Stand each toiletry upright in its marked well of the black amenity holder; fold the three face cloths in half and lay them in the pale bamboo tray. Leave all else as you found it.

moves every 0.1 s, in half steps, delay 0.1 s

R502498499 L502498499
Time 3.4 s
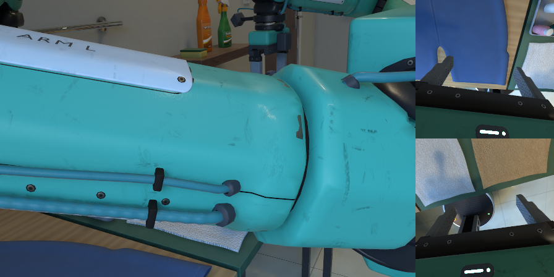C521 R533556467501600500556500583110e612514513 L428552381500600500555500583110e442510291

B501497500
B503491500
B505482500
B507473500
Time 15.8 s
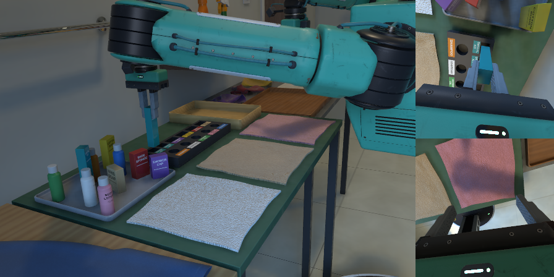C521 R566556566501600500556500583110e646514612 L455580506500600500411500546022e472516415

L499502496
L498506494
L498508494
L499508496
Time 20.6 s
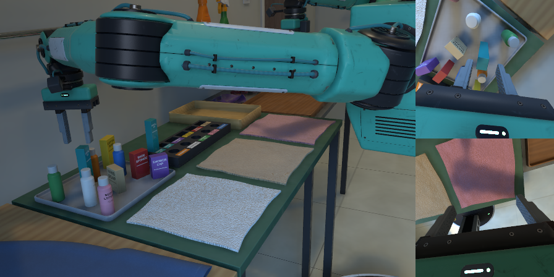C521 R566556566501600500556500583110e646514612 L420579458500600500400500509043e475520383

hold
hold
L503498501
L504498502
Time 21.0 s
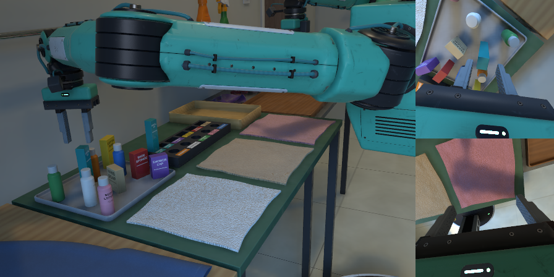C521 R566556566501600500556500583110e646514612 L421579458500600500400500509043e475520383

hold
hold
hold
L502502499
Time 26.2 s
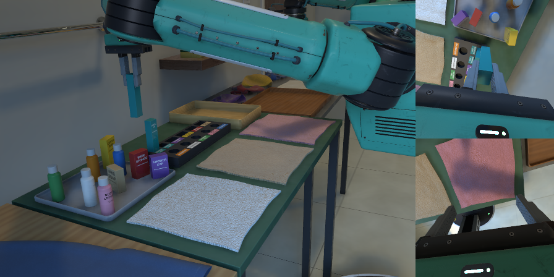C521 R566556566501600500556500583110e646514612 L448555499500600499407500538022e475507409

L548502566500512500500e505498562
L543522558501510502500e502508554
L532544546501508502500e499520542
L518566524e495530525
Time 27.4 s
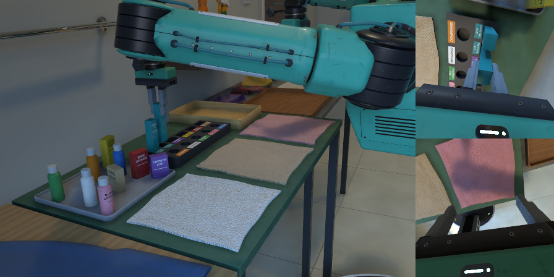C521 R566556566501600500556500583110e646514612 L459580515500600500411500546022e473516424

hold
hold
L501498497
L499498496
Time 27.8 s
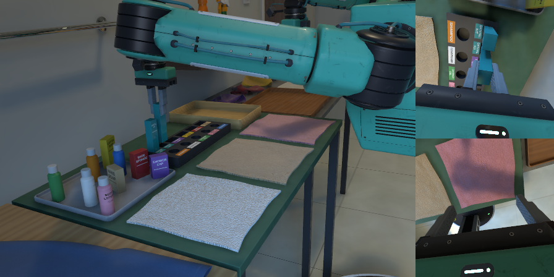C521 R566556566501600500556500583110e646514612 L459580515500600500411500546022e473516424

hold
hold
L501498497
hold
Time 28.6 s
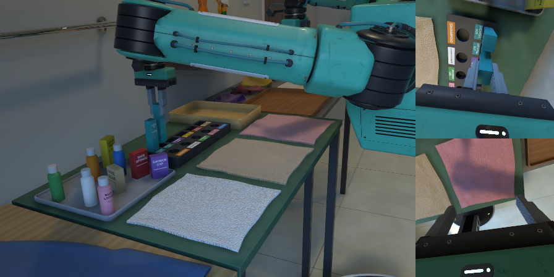C521 R566556566501600500556500583110e646514612 L459580515500600500411500546022e473516423

L501510497
L501510497
L501512497
L501516497
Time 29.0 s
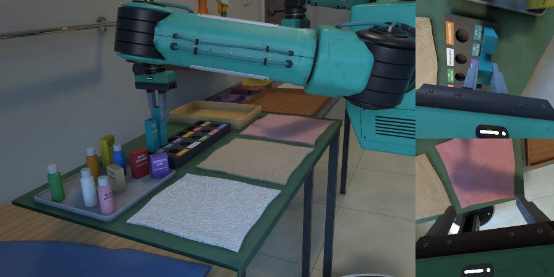C521 R566556566501600500556500583110e646514612 L459583515500600500411500546022e473517424

L502516499
L502516499
L502516499
L501514497
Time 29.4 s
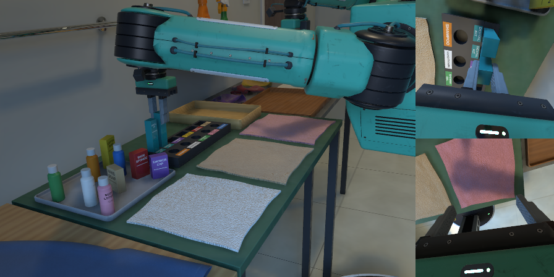C521 R566556566501600500556500583110e646514612 L459587515500600500411500546022e473519424

L501510497
L501504497
L501502497
hold
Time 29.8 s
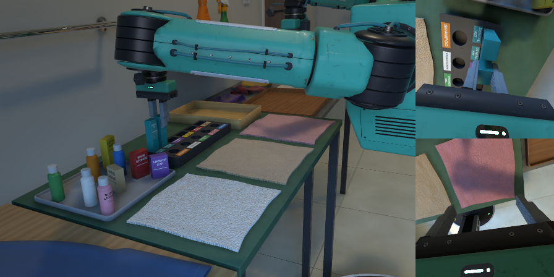C521 R566556566501600500556500583110e646514612 L459589515500600500411500546022e472521424

hold
L502502499500500500516
hold
hold
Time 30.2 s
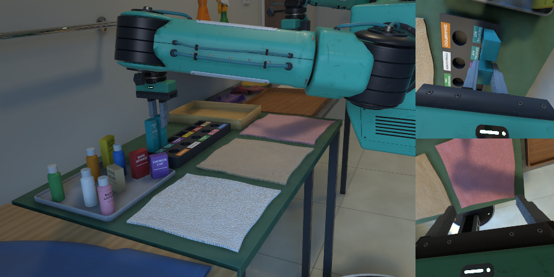C521 R566556566501600500556500583110e646514612 L459589515500600500411500546032e472521424

hold
hold
L501496497
hold
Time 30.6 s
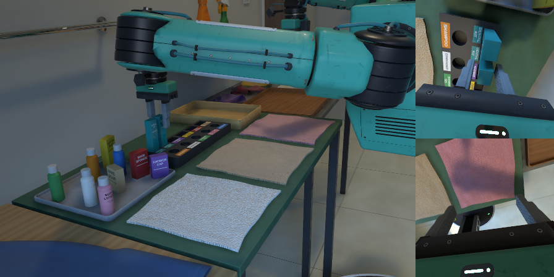C521 R566556566501600500556500583110e646514612 L459589515500600500411500546038e472521424

hold
hold
L501488497
L501476497
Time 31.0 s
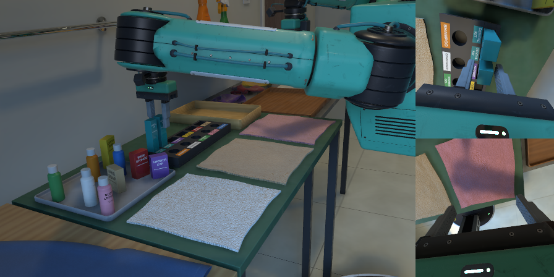C521 R566556566501600500556500583110e646514612 L459589515500600500411500546038e472521424

L502456499e504480502
L503440493500502500500e506468501
L504436473500514500500
L505446449500526500500
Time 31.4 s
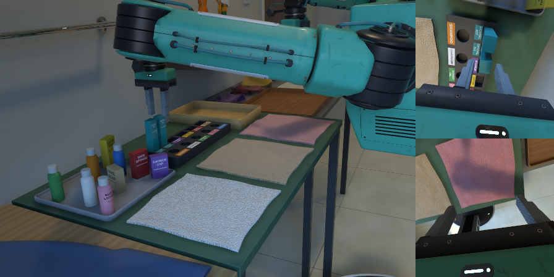C521 R566556566501600500556500583110e646514612 L459579514500600500412500548038e473516423

L505468427500530500500
L506488415500532500500
L506498410499532498500
L506500410499532498500
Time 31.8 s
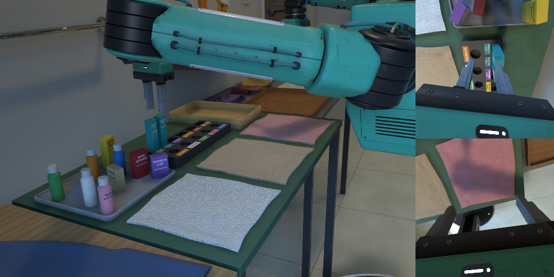C521 R566556566501600500556500583110e646514612 L461573498499600500426499567038e473514408

L506502410500532500500e508506418
L508510414500532500500
L507536431499532498500
L504562452499532498500
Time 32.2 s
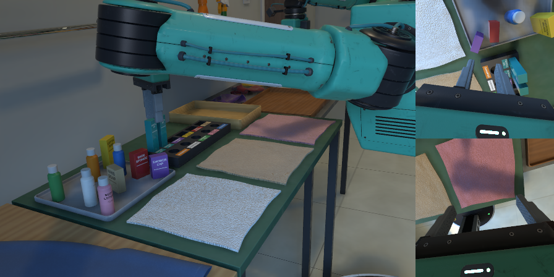C521 R566556566501600500556500583110e646514612 L462575479499600501444499583038e475516389

L501570476497524499500
L502564492498512501500
L502546499500506500500e496516505
L502528499e498506504
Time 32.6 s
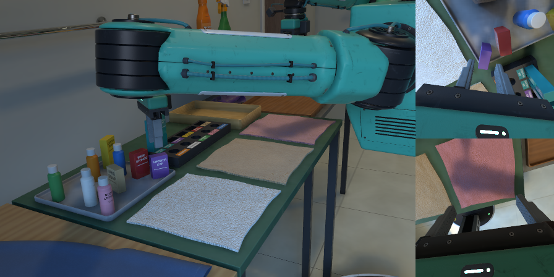C521 R566556566501600500556500583110e646514612 L462590475500600500458500591038e475523384

L503510501
L502502499
hold
hold
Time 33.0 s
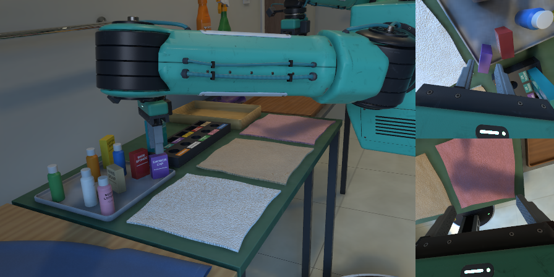C521 R566556566501600500556500583110e646514612 L462592475500600500458500591038e475524384

L502502499
L502508499
L502518499
L500524500
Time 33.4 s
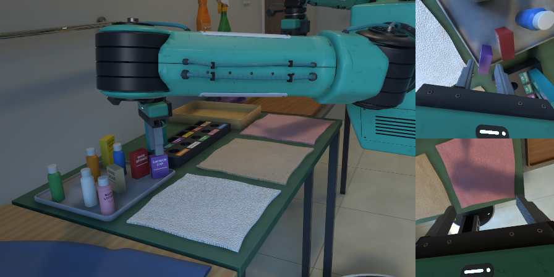C521 R566556566501600500556500583110e646514612 L462594475500600500458500591038e474524384

L500528500
L502526499
L502520499
L502512499
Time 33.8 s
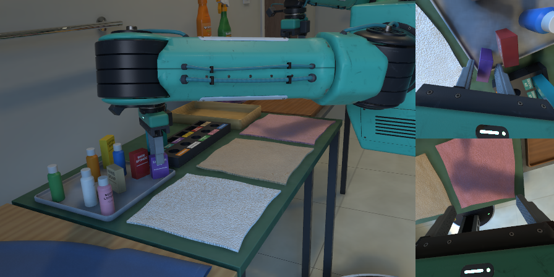C521 R566556566501600500556500583110e646514612 L462600475500600500458500591038e474527385

hold
hold
hold
L502498499500500500496
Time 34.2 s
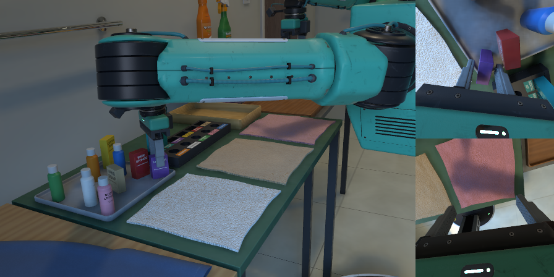C521 R566556566501600500556500583110e646514612 L462601475500600500458500591038e474528385

hold
L502498499500500500496
hold
L502498499500500500496
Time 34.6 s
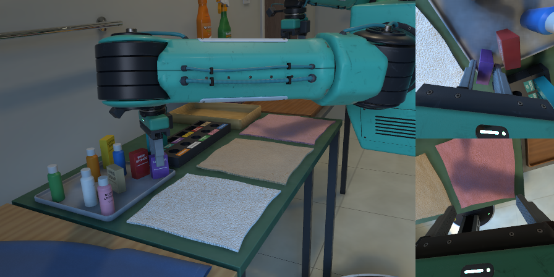C521 R566556566501600500556500583110e646514612 L462601475500600500458500591031e474528385

hold
L500498500501500502496
hold
L502498499500500500496
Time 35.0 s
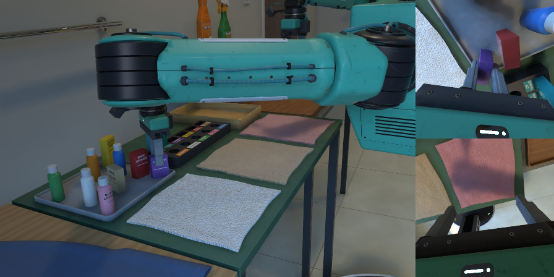C521 R566556566501600500556500583110e646514612 L462601475499600500458500591023e474528385

hold
hold
hold
L502498499500500500496
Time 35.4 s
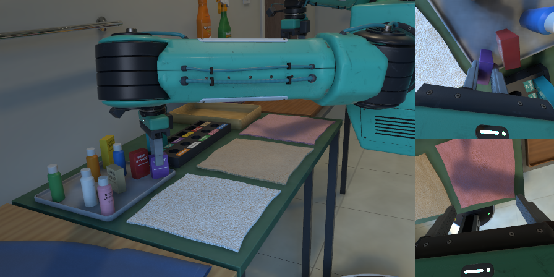C521 R566556566501600500556500583110e646514612 L462601475500600500458500591021e474528385

hold
hold
L502490499
L502478499
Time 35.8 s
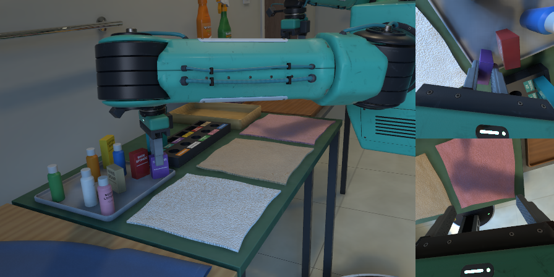C521 R566556566501600500556500583110e646514612 L462601475500600500458500591021e474528385

L502458499
L501440497e503476498
L501426497e505468497
L502416499500498500500e504468499
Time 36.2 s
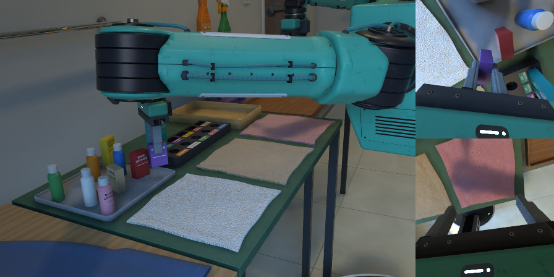C521 R566556566501600500556500583110e646514612 L462591475500600500458500591021e474525384

L500412500500490500500e504470499
L501414504500482500500e504466507
L504428524500478500500e500466529
L505444547500476500500
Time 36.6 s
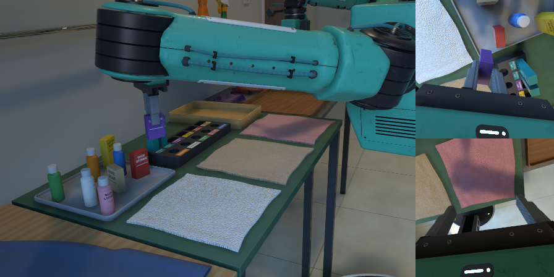C521 R566556566501600500556500583110e646514612 L462572476500600500450499586021e476517383

L506468568500474500500
L508488581500474500500
L508498585500474500500
L507498584501474502500e497488586
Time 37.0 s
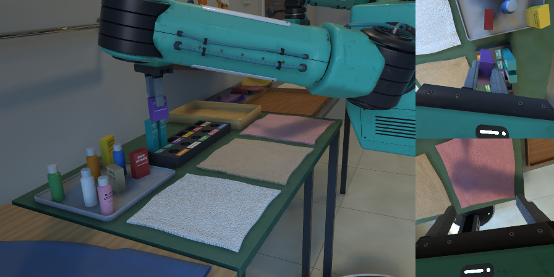C521 R566556566501600500556500583110e646514612 L463567492500600500434501575021e474512397

L507498584503474501500e501488585
L507498584503474501500
L507500584500474500500
L506502582500476500500
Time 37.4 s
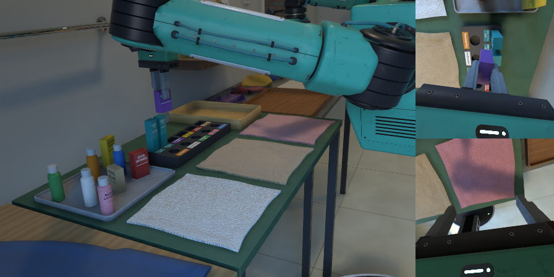C521 R566556566501600500556500583110e646514612 L464567510500600500420500560021e474510416

L505518573501478502500
L505540559501480502500
L505564533503488501500e502528539
L501576509503496501500
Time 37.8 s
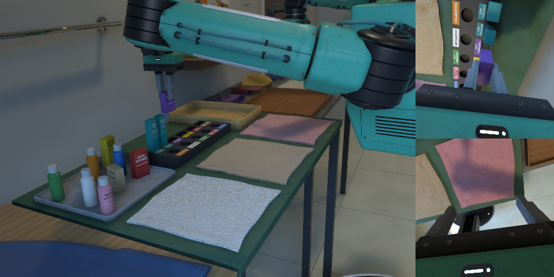C521 R566556566501600500556500583110e646514612 L465573526500600500412501547021e476513433

L501574497
L501562497
L501544497
L501526497
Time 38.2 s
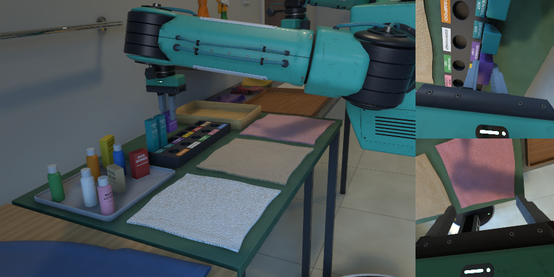C521 R566556566501600500556500583110e646514611 L465588526500600500411500546021e475520435

L501510497
hold
hold
L502502496
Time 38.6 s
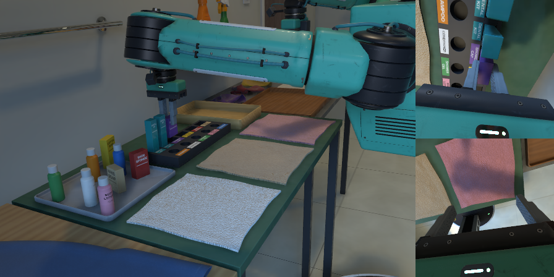C521 R566556566501600500556500583110e646514612 L465591526500600500411500546021e474522435

L501508494
L499510496
L501508497
L502510499
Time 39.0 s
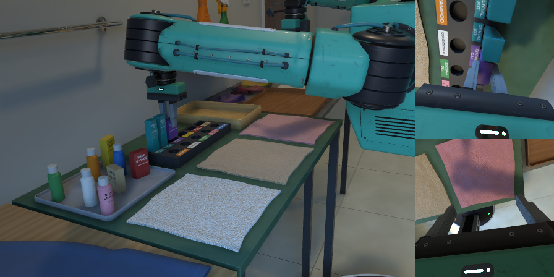C521 R566556566501600500556500583110e646514612 L465593526500600500411500546021e474523434

L501514497
L501516497e501506504
L501518497e501506504
L502518499
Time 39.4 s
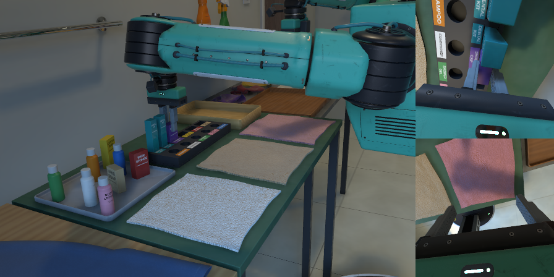C521 R566556566501600500556500583110e646514611 L465596526500600500411500546021e474524435

L501518497
L501514497
L501510497
L502506499
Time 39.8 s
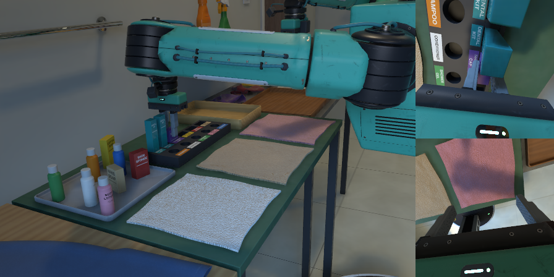C521 R566556566501600500556500583110e646514612 L465600526500600500411500546021e474526435

hold
hold
L502504499502500499516
hold
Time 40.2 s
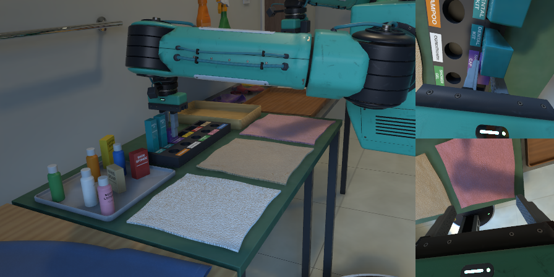C521 R566556566501600500556500583110e646514612 L465600526500600500411500546021e474526435

hold
L501498497500500500500
hold
hold
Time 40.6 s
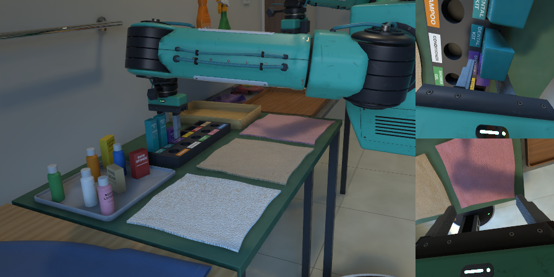C521 R566556566501600500556500583110e646514612 L465601526500600500411500546037e474526435

hold
L499488498
L501476497
L502454499
